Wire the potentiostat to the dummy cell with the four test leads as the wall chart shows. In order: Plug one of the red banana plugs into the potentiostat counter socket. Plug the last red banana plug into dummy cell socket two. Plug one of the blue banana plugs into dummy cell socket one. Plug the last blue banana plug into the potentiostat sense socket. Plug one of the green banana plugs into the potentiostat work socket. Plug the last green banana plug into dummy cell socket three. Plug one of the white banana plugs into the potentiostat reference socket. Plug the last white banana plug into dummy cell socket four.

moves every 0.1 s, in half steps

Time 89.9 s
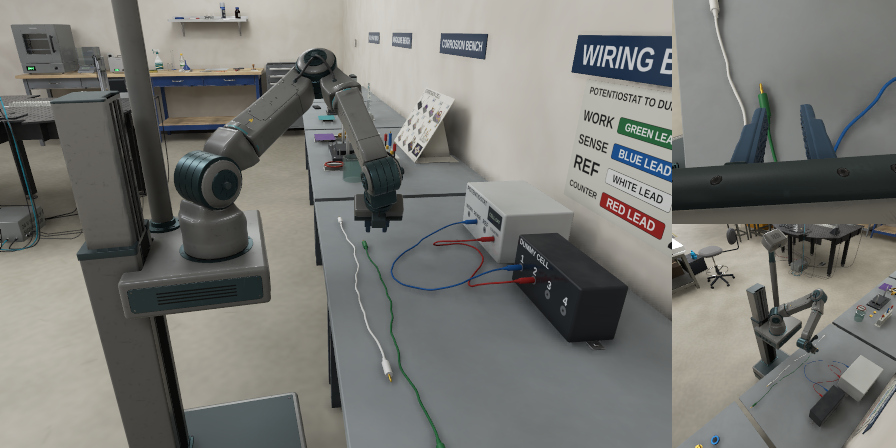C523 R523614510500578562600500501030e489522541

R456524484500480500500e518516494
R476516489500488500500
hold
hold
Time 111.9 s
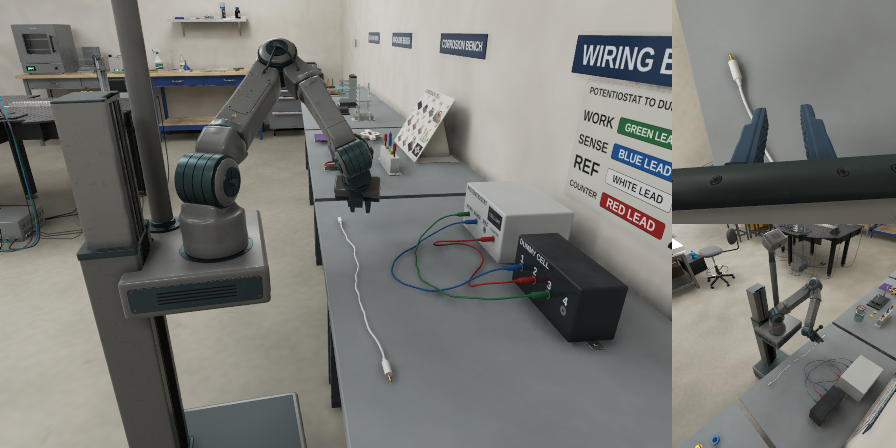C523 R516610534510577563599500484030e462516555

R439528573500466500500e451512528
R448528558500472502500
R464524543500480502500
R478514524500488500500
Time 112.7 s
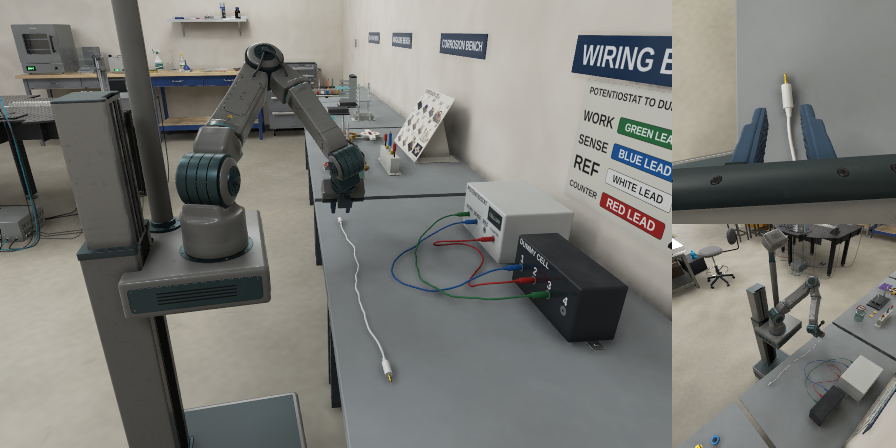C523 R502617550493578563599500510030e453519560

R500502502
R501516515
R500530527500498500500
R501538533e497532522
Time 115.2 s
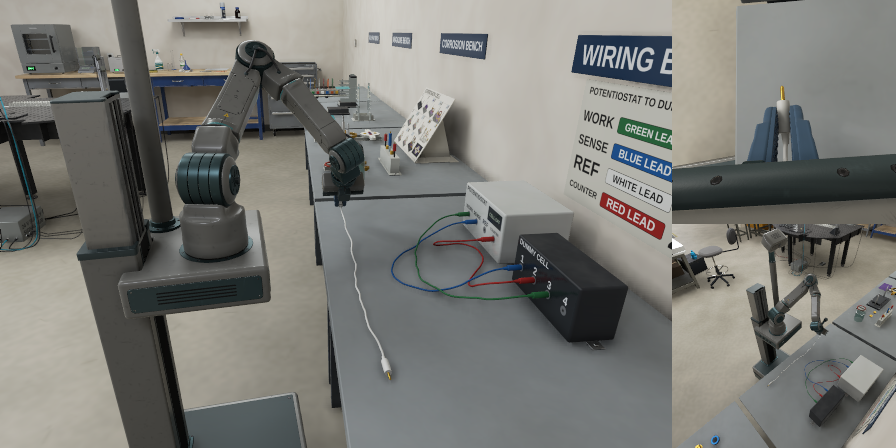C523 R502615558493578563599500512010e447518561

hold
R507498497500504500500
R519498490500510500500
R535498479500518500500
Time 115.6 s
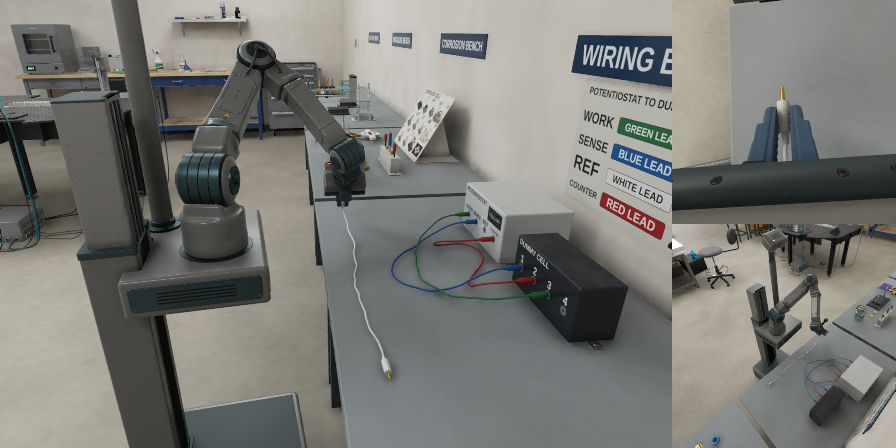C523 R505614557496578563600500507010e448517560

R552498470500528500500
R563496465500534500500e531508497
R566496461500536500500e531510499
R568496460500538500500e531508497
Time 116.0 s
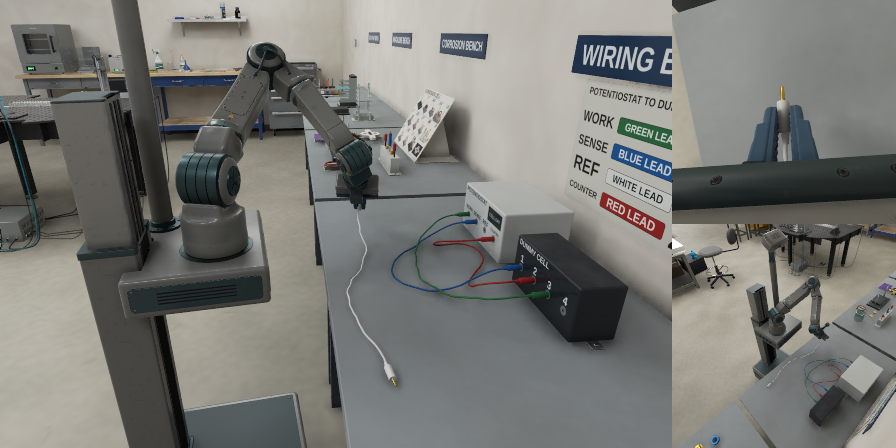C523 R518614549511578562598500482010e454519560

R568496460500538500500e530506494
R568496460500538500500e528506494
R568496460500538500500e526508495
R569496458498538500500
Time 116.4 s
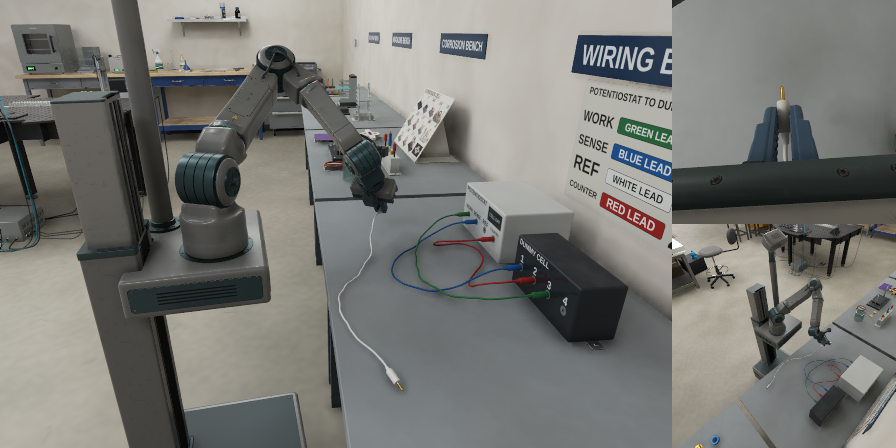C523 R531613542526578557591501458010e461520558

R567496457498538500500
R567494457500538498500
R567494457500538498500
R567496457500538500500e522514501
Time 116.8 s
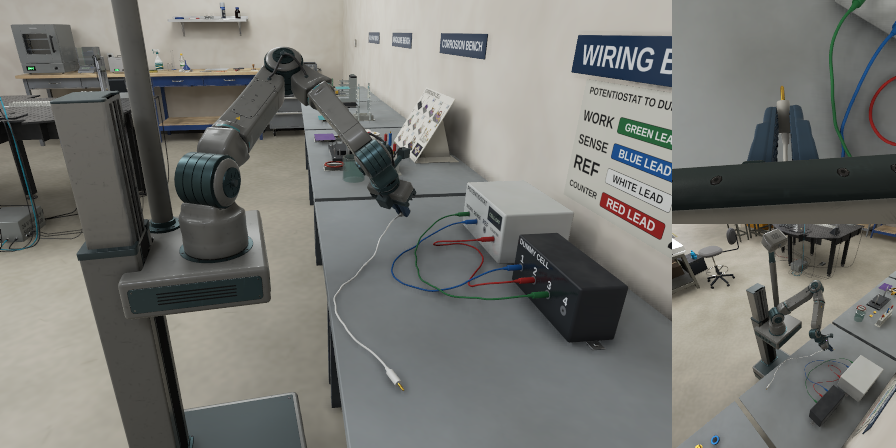C523 R547612532542578546573501432010e467521557

R567496457500538500500e522518501
R567496457500538500500e523516499
R565496455498540500500
R564498459498538500500
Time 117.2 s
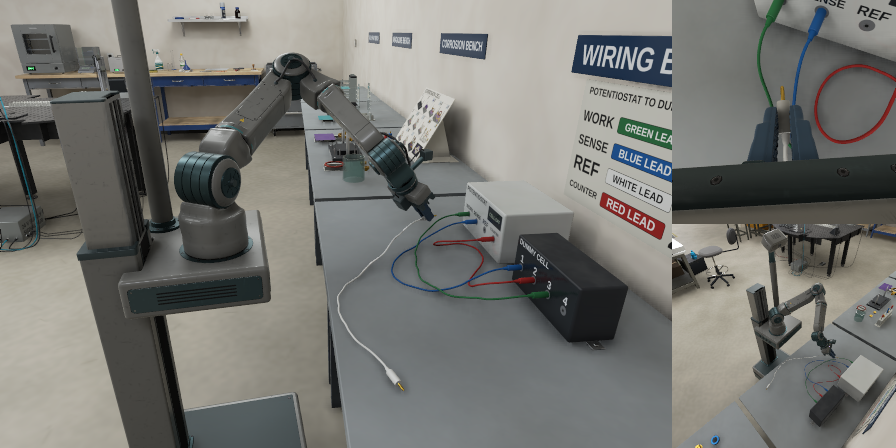C523 R560611524552578534554501416010e472525556

R563502465500538500500
R562506471500536500500
R559510476498532500500
R555514482498530500500
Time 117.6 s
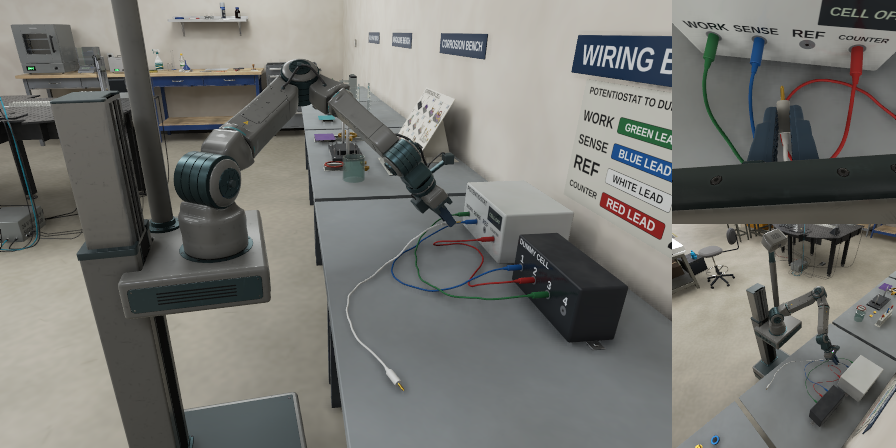C523 R575613517560578517528500404010e477529555

R556520488500528498500e523534505
R551522493500524498500e521536505
R541518499500518500500
R525510499500512500500
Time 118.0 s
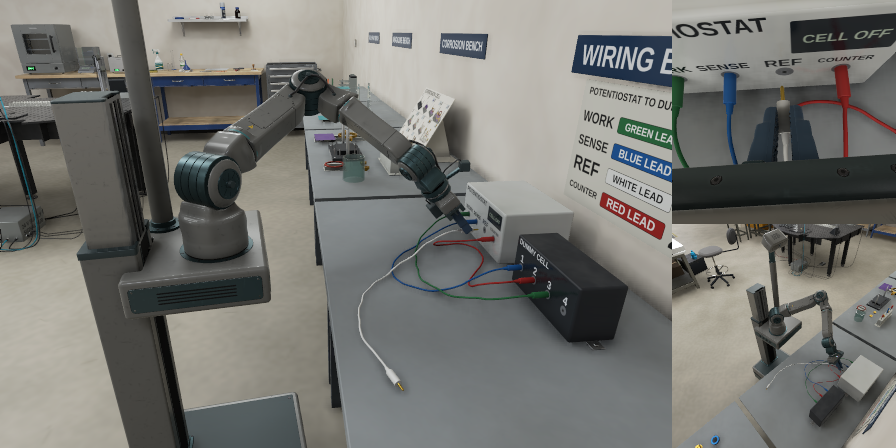C523 R585617515562578508512500401010e482535556

R511504498
hold
hold
hold
R508498500
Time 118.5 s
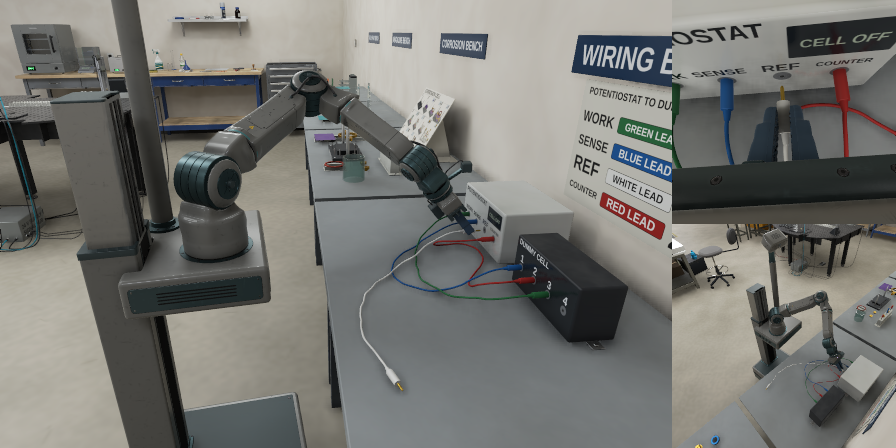C523 R585618515562578507511500401010e482536556

R516498500
R518500500
R518500502
R518498502
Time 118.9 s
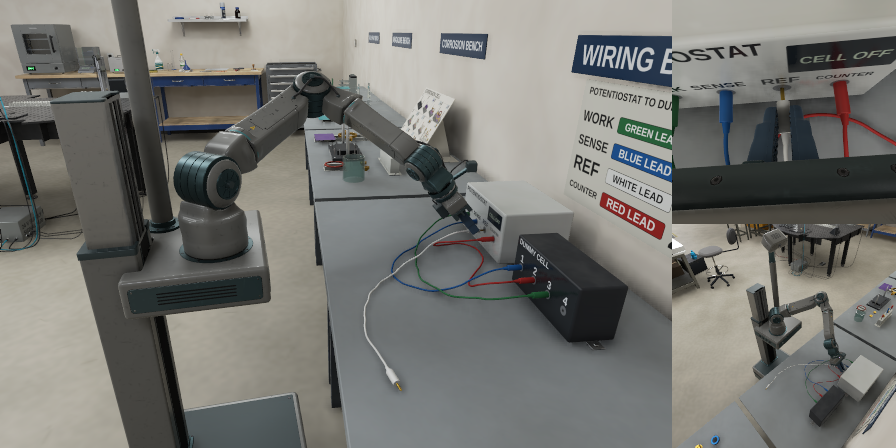C523 R589617515562578507511500401010e484536554

R520500502
R522500503
R522500503
hold
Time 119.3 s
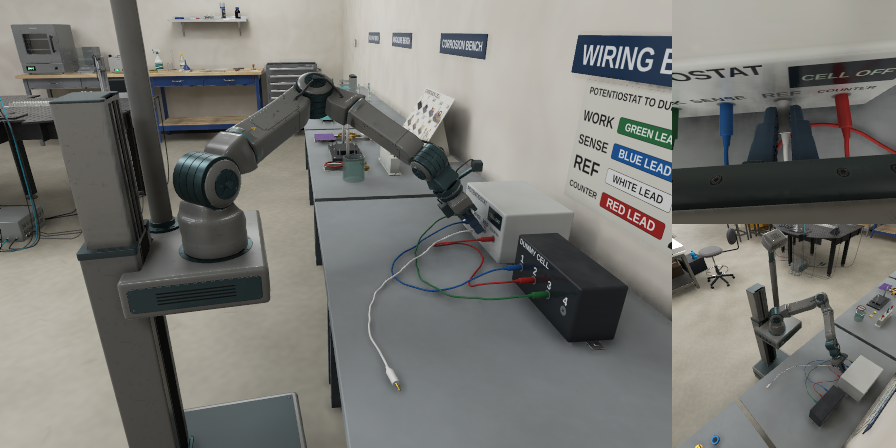C523 R592617516561579507511500401010e487537553

hold
R504500501
R498500502
R496500501
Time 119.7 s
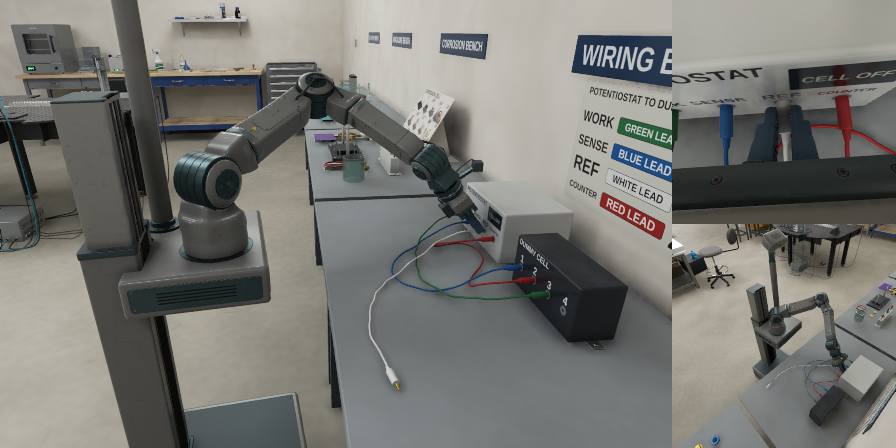C523 R592617516562578507511500401010e486537553

hold
R496500499500500500500
hold
R496500499500500500519
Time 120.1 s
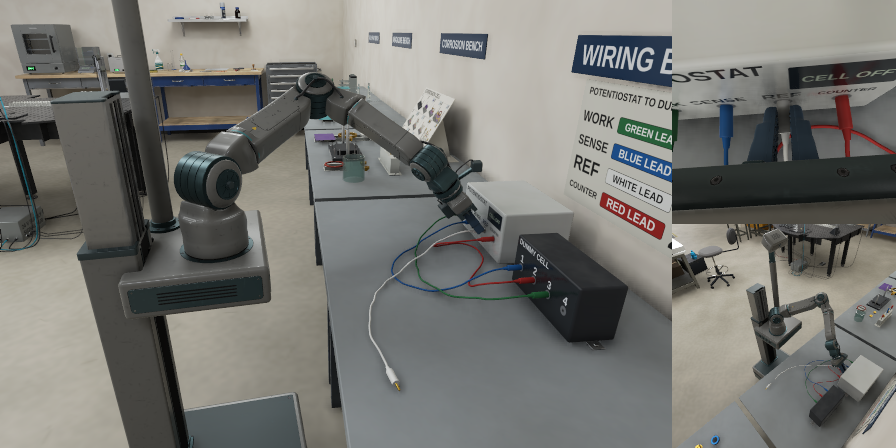C523 R592617516563578507511500401010e486537553

hold
hold
hold
R498496500
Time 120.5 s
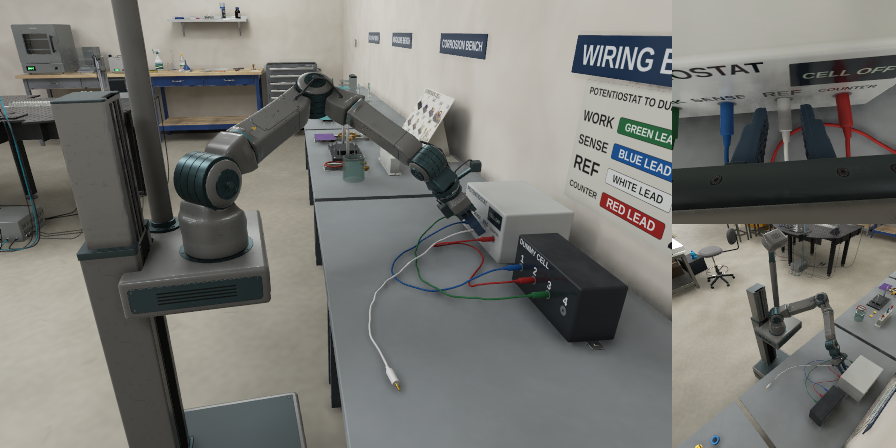C523 R591617516563578507511500401029e486537554

R486482497500504500500
R469466491500508500500e471476510
R453456473500516500500e459466511
R443456453500522502500e457460507
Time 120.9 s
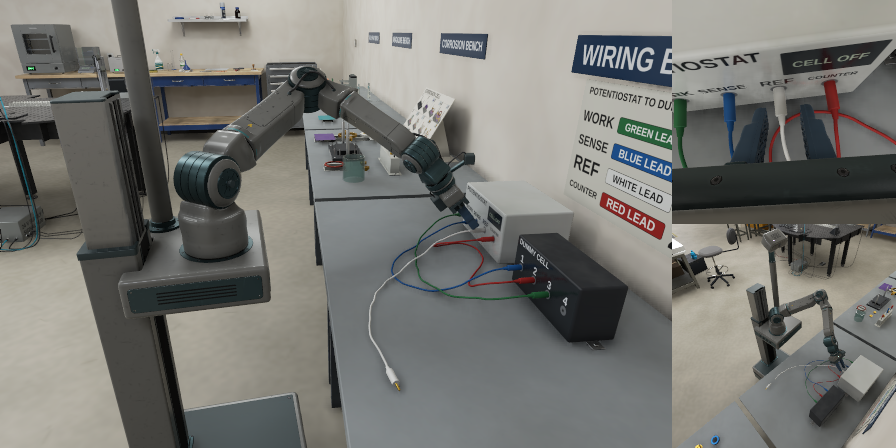C523 R585611513563578503504500400029e480532555

R441472425500528502500
R443490407500532500500
R446502400498534500500
R446504400498534500500e503498497
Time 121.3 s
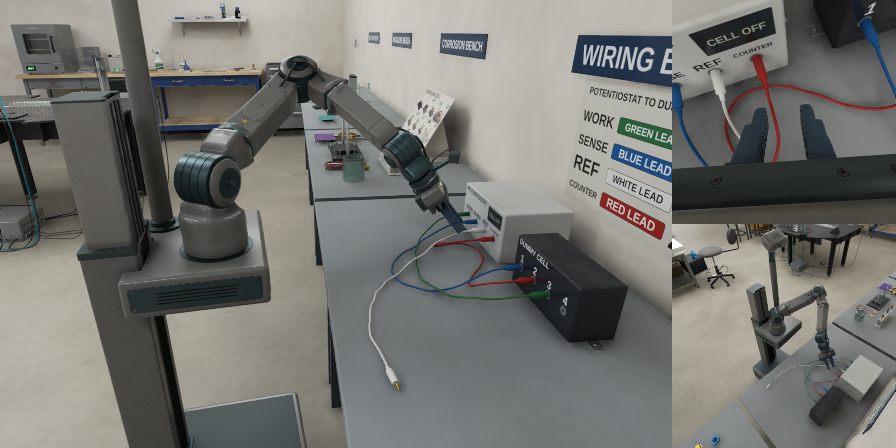C523 R575607498562578491485500401029e476526554

R446502400500534500500e510500494
R444502400500534500500e515498489
R445502398500532500500e517494487
R444502400500532500500e522498482
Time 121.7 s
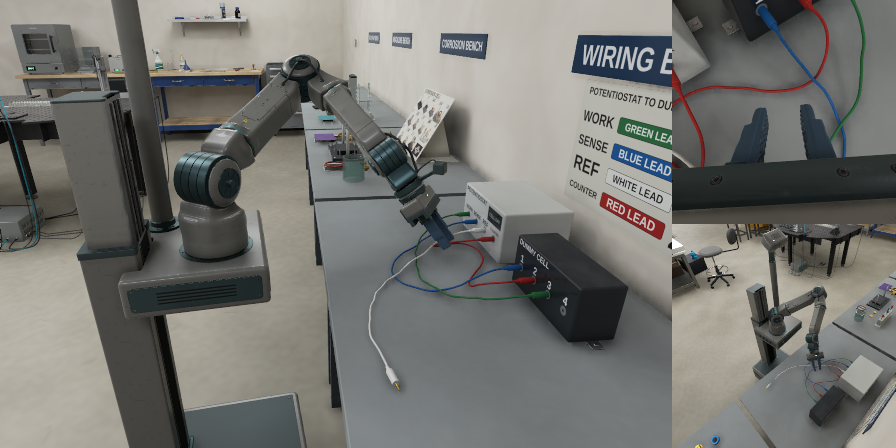C523 R561608473558577474458500409029e479526552

R444502400500534500500e527500479
R444500400498534502500e529500478
R444500400498534502500e535500473
R444502402500534500500e540502468
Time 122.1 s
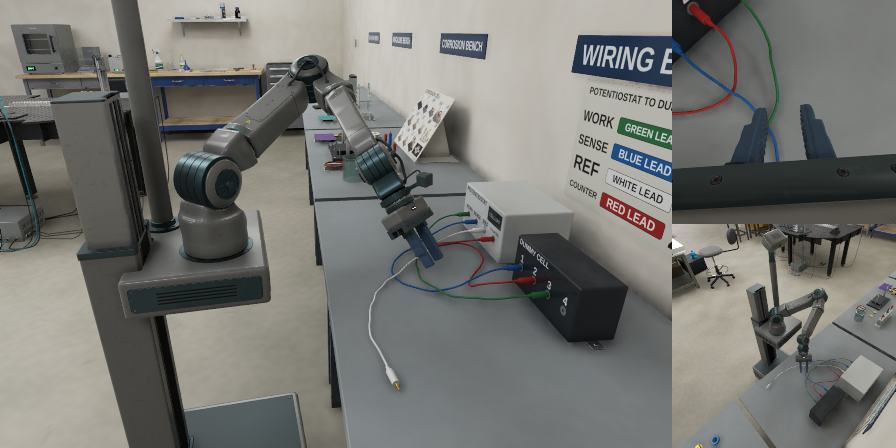C523 R551608455550577462440500420029e486526547

R444502402500532500500
R442502401498532500500
R444502402498534500500
R444506404500534500500e549508447
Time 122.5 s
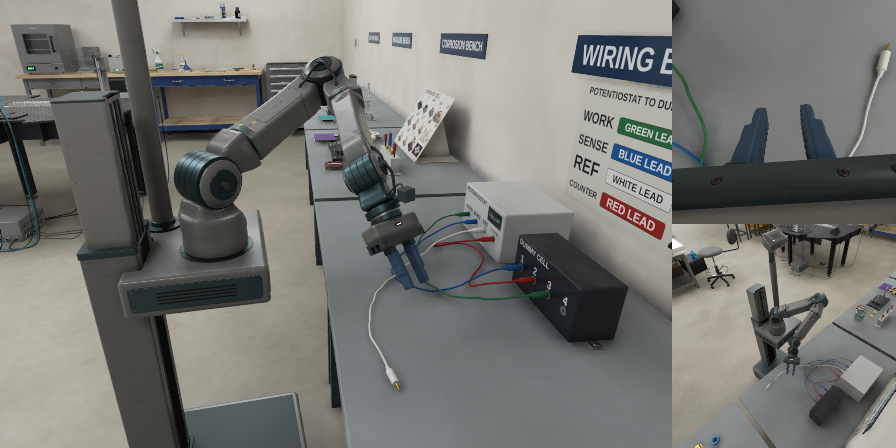C523 R539608433540577450422500437029e495526538

R443512405500534500500e553518446
R445520408498532500500
R449526415498530500500
R455530425500528502500
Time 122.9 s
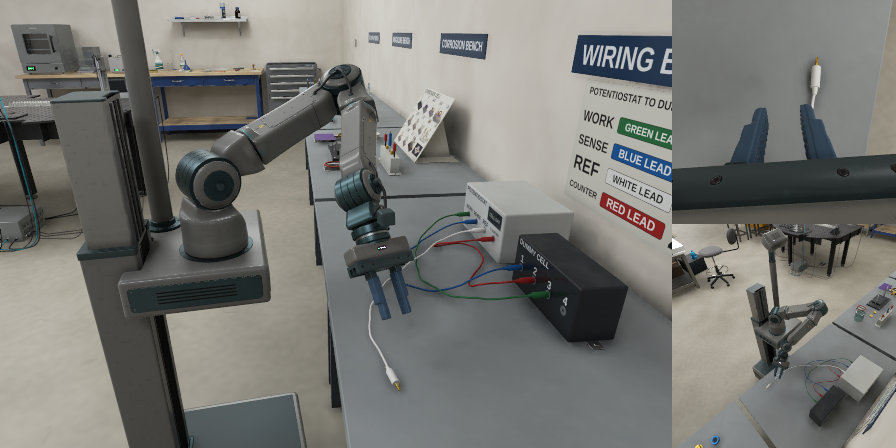C523 R526612411526577441408500460029e507531525

R465524443500522500500
R478518462500514500500
R487510483
hold
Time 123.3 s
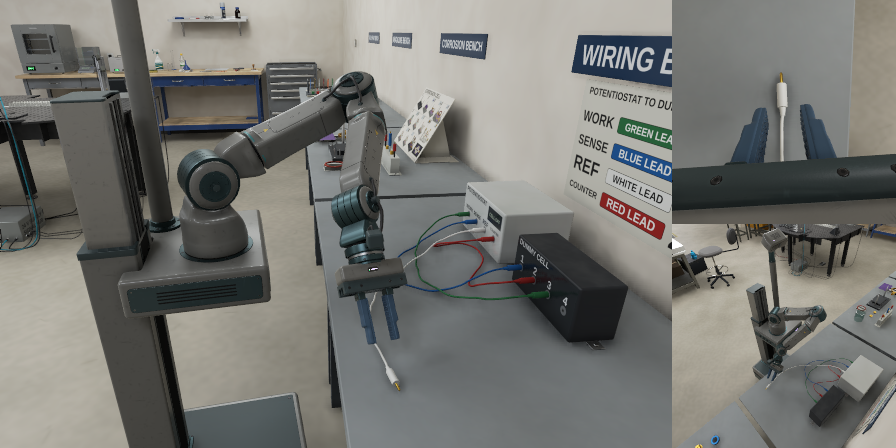C523 R520616402518577439404500471029e512533517

hold
hold
R507514485500502500500e513522488
R512530472500504500500
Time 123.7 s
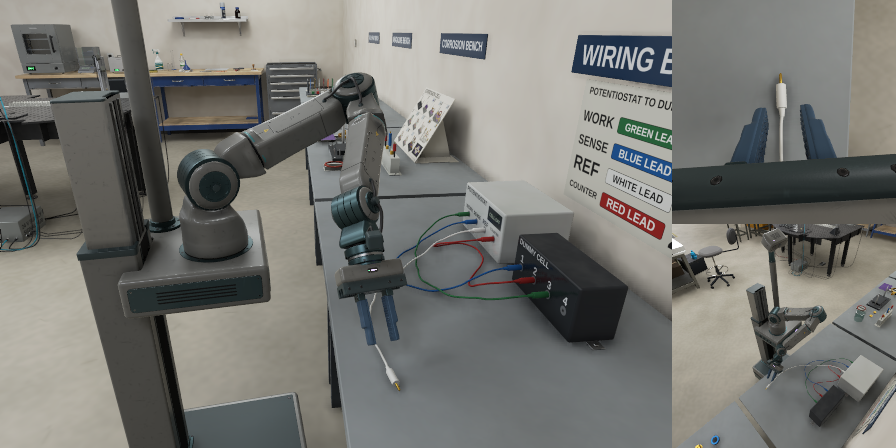C523 R521618401518577438404500472029e513535517

R516540465500504500500
R513538468
R509528477498502500500
R505520489
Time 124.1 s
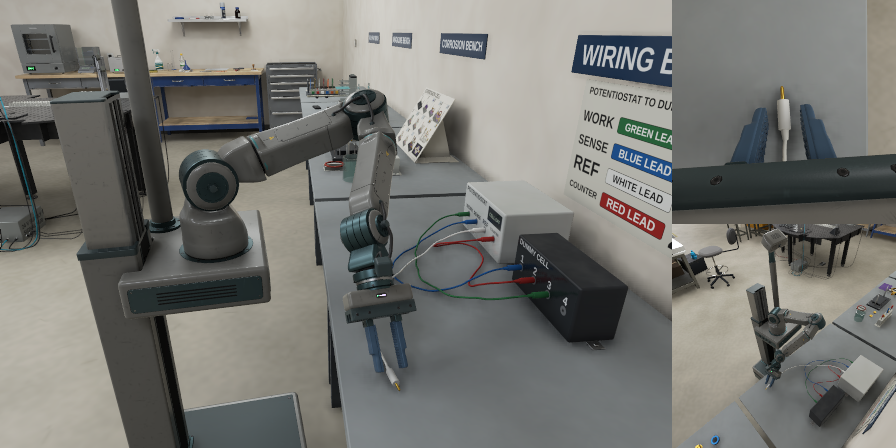C523 R523625395516577438403500474029e518543511

R503516495
R501514496
R500508498
hold
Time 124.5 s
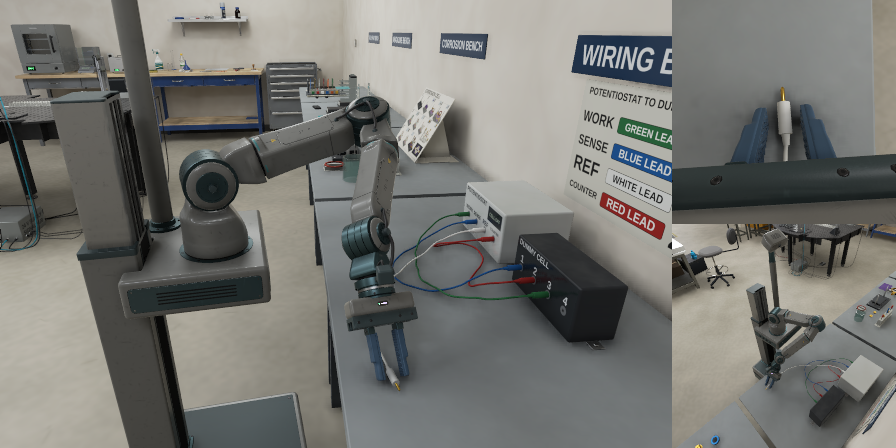C523 R524628394517576437403500474029e519546510

R500502500500500500470
hold
hold
hold
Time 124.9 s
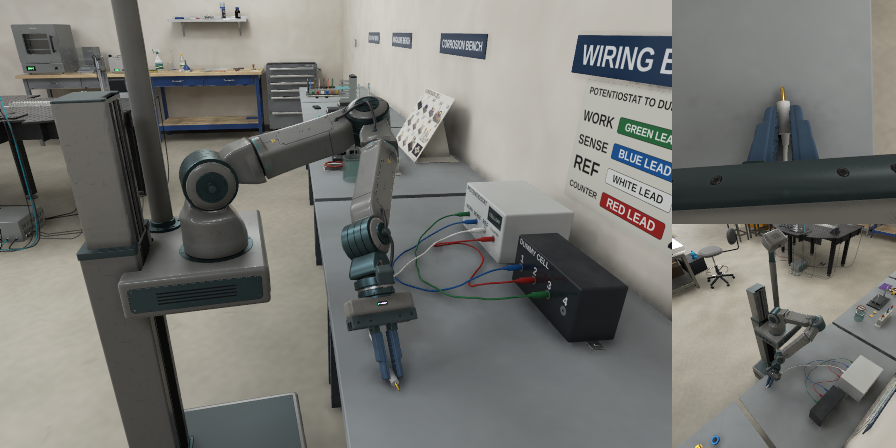C523 R523628394516576437403499474010e519546510

R502494500
R502478500
R498458498e488460499
R498446500e482448500
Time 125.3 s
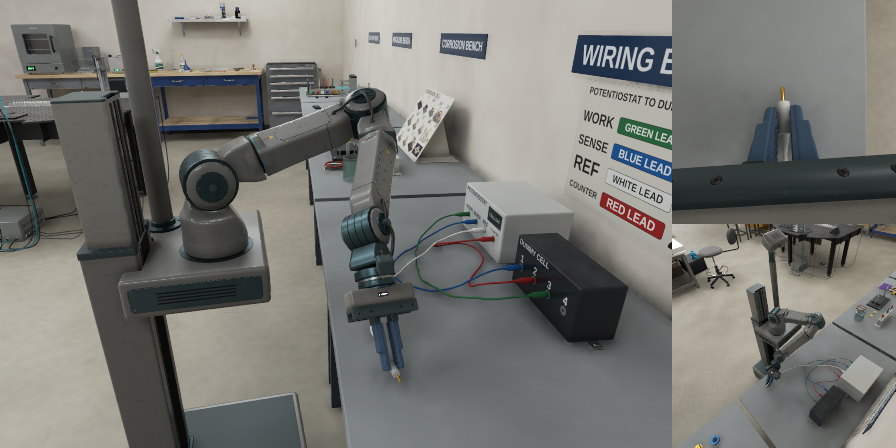C523 R524622394517576437403500474010e518541510

R500448500e480450500
R500460500e484460500
R498474500e490476500
Re496492501
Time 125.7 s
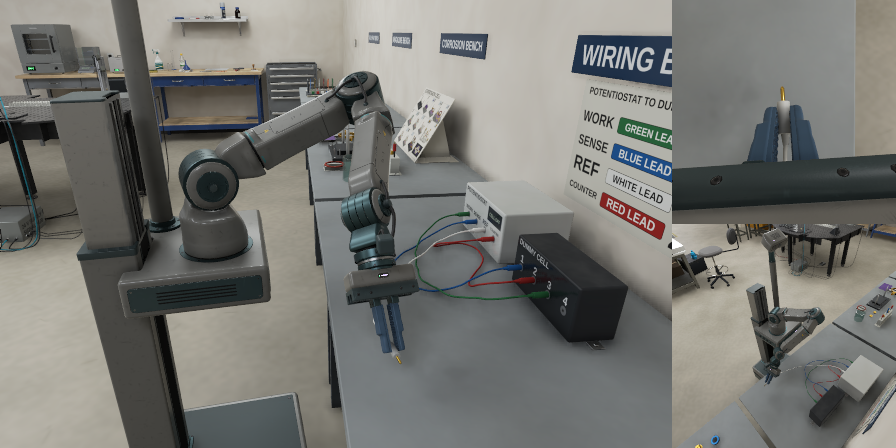C523 R524614394517576437403500474010e514533510

hold
hold
hold
R513498505500494500500
R528498510500486500500
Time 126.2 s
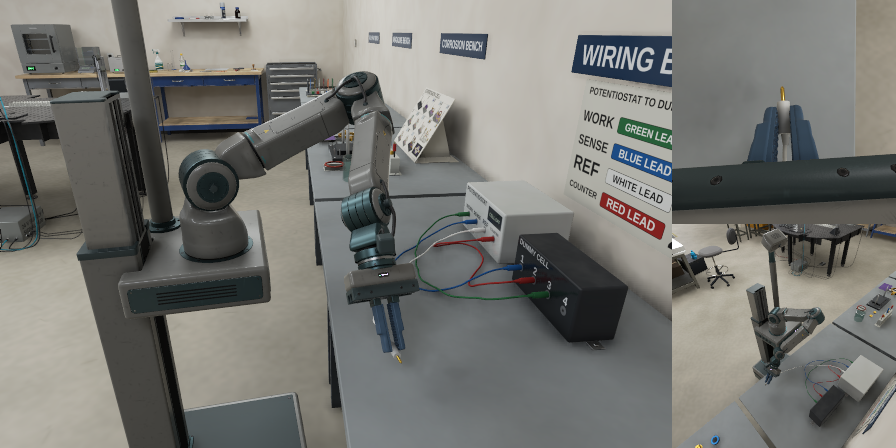C523 R525614394518576438404500472010e514533511

R543496518500476500500
R554496524500468498500e501512513
R561494528500464498500e501512513
R563496528500462500500e502512511
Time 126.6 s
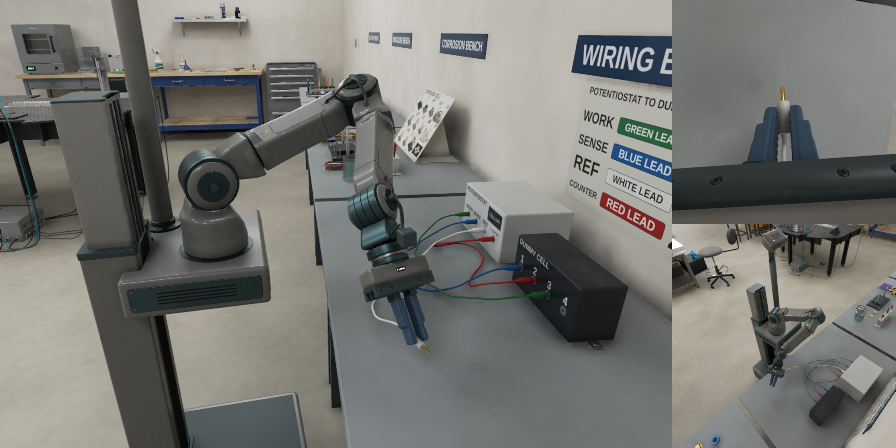C523 R535613399531576443412500453010e514534513

R563496528500462500500e501508504
R565494529500462500500e502506502
R565494531500462498500e502504498
R563494530500462498500e504502493
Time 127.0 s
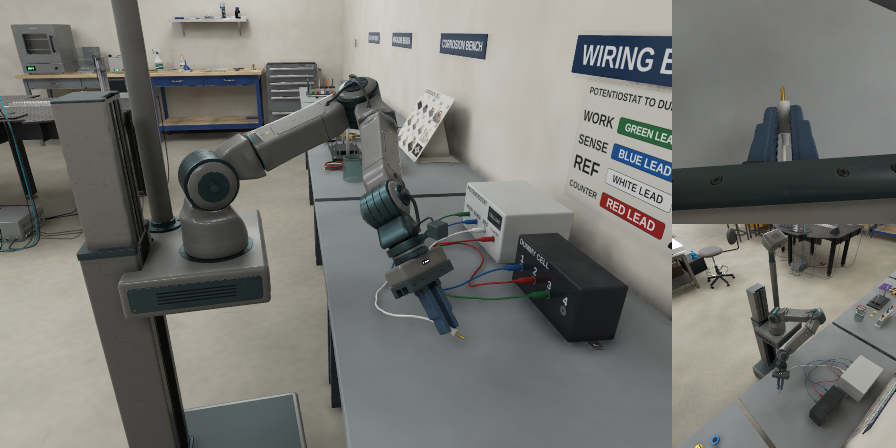C523 R548613404543576452426500432010e514536514

R561494530500462500500e503498488
R563496530502462500500e505500487
R563496530502462500500
R561494530500462500500
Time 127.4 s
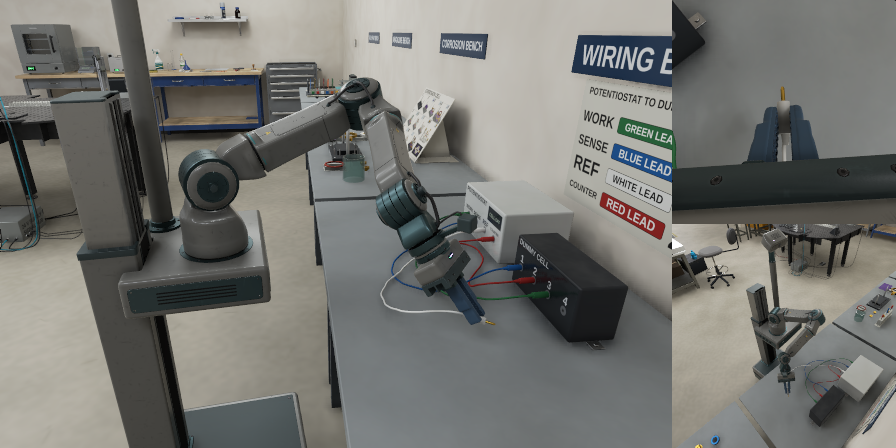C523 R563612412556577469451500413010e515536511

R561494530500462498500
R559496529500462498500
R558500527500462500500e511512476
R556504525500464500500
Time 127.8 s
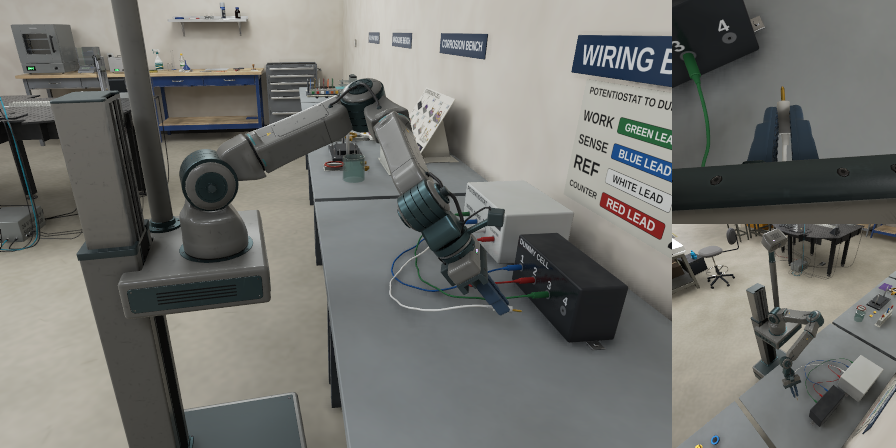C523 R576611418563577486477500403010e517537506

R554508522500468500500
R551510519500472500500
R551514518500474500500
R554518514500478498500
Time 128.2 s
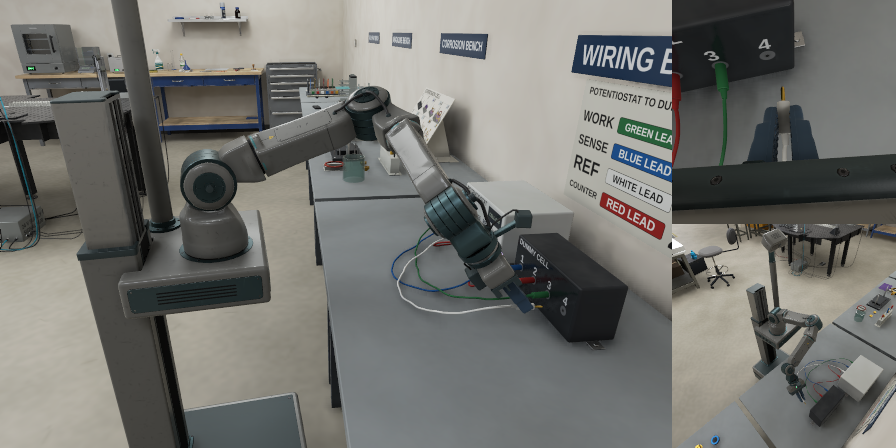C523 R586613422564577498497500400010e520540500

R547520510500482498500
R535518508500484500500
R518508504
hold
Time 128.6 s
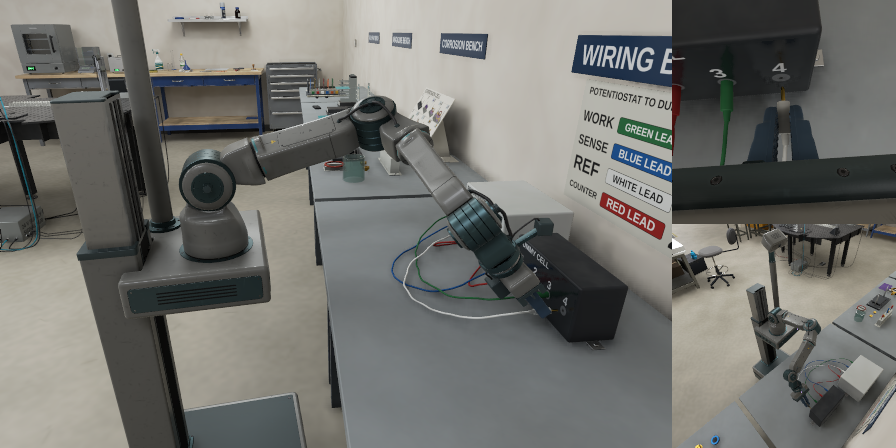C523 R595617424564577507511501401010e522544496

R500500500
hold
hold
hold
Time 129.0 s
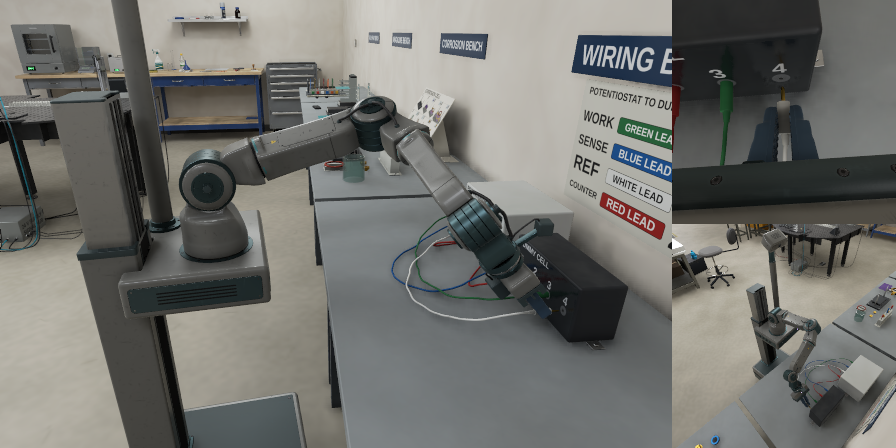C523 R595617424564577507510501401010e522544496

R508500502e501508504
R518500504e504512501
R520502504
R518500502
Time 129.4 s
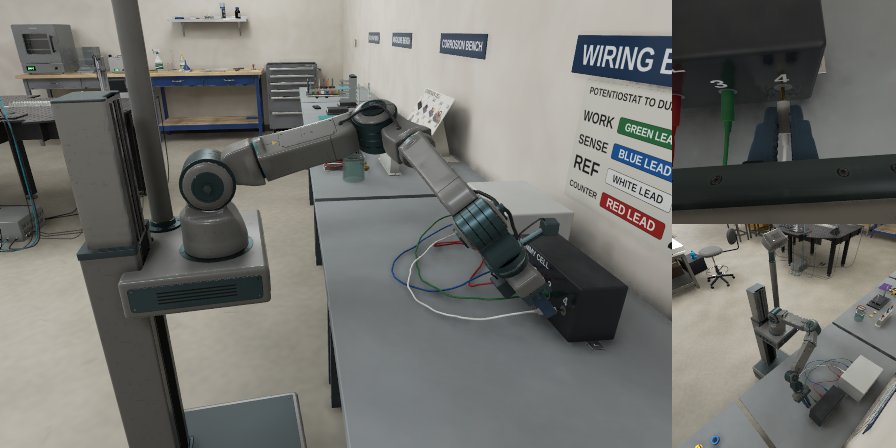C523 R598617425564577507510501401010e522546496

R518500502
R520498502
R522498503
R522498503
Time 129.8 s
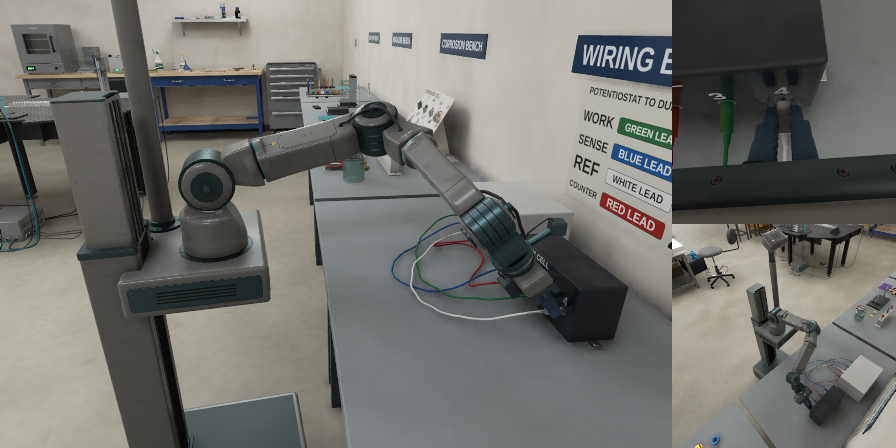C523 R601617425563577507510501401010e523547494

hold
hold
R504498501
R498498500
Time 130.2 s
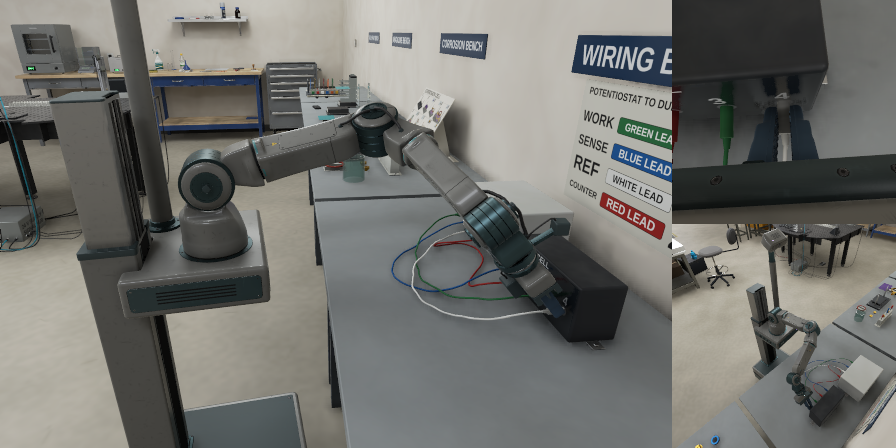C523 R602617425563577507510501401010e523547494

R496498499
hold
hold
R498498502500500500520
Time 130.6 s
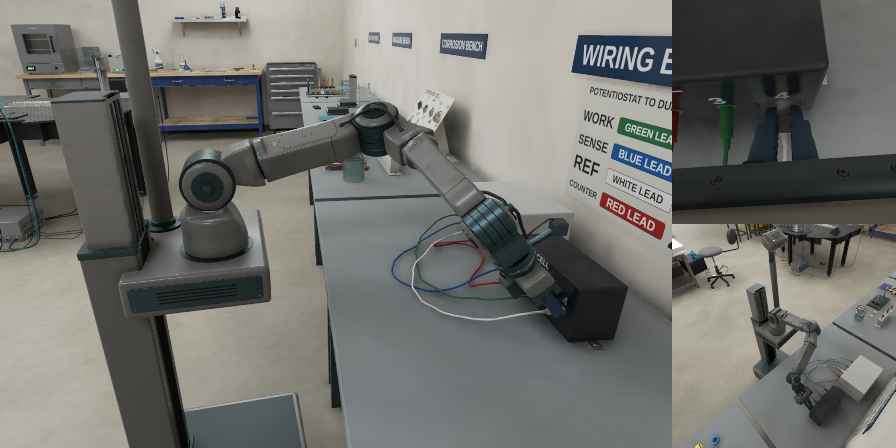C523 R602617425564577507510500401010e523547495

hold
hold
hold
R492492498
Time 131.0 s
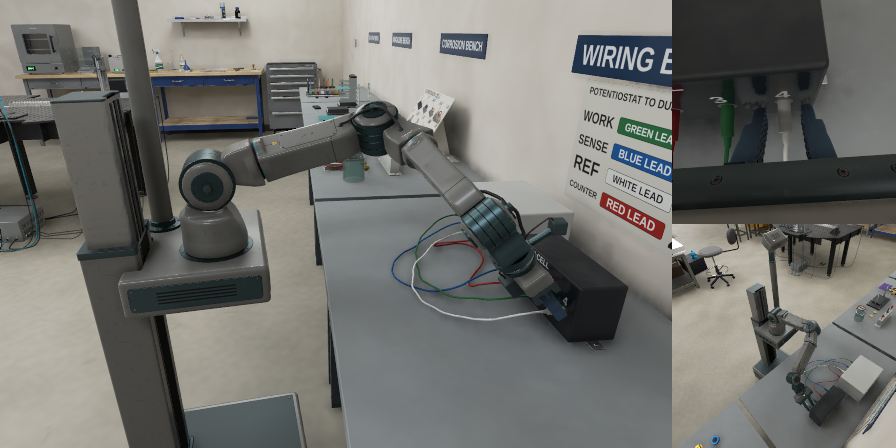C523 R601617425564577507510501401030e523547495

R480476498
R464456504
R453442518500500498504
R448440540500500498506e472450553
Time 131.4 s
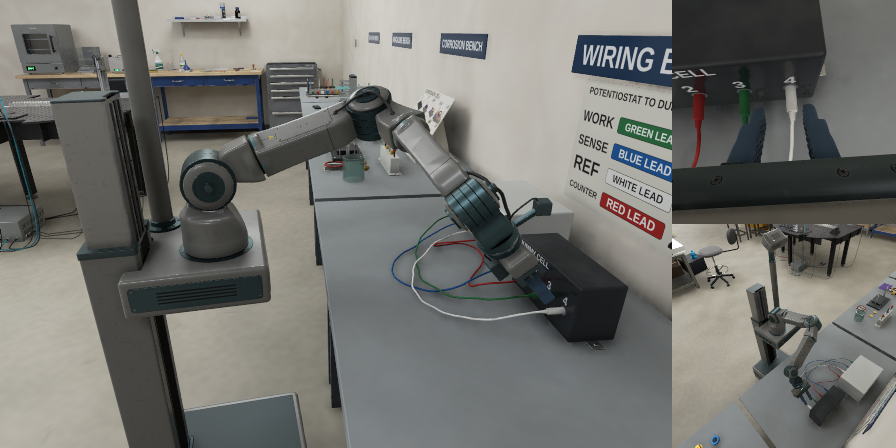C523 R594609426565576507510500401034e520539499

R453448563500500498500e464454570
R458454579500500498505e458454579
R459456583500500498500e452454579
R461458584500500498504e446456576
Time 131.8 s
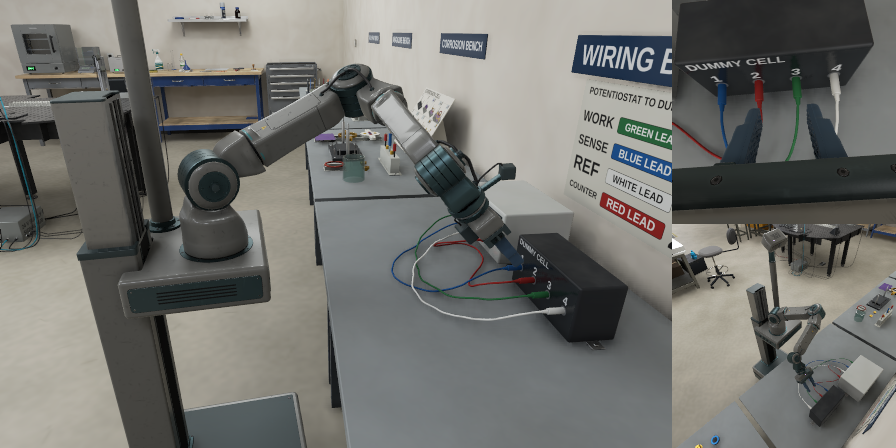C523 R585598442566575507510500400041e511529514

R461460584501500496500e440458575
R461458584501500496505e435460572
R461458584e429462570
R463458584500502498505e424466567
